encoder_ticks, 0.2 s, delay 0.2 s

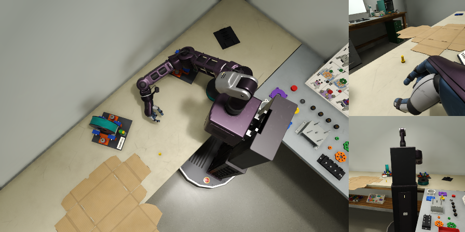R joints 66 14 -92 73 129 -72 -34, 350 83 75, -73 -6 -68, -8 100 0, 17, tips 13 19 104, 13 59 105, 6 37 62, -8 34 56, -18 32 50. Torso joints 691. Base. Camera 88 358 1305, 15 -25 -96, -86 -50 -1
2804,2209,1006,2879,3514,1225,1662,17,13,19,104,13,59,105,6,37,62,-8,34,56,-18,32,50,691,0,0,2048

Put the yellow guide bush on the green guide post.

2806,2207,1004,2886,3510,1233,1670,17,13,19,104,12,59,105,6,37,61,-8,34,55,-18,33,50,691,-7,15,2048
